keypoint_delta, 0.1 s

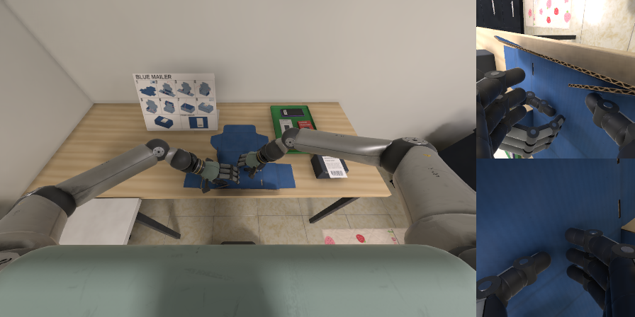R 27 676 400, -49 86 16, -83 -51 23, 15, tips 0 -14 140, 23 19 147, 0 19 147, -23 19 147. L -34 626 310, 74 67 -2, -67 74 2, 63, tips 0 41 145, 23 -40 146, 0 -39 147, -23 -39 147. Base. Head 0 56. Camera 697, 0 83 56, 100 0 0

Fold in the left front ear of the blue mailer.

R502519498535522488468482508t500460507i500500500m500500500r500500500 L502503498503496499496502500t500499500i500500500m500500500r500500500
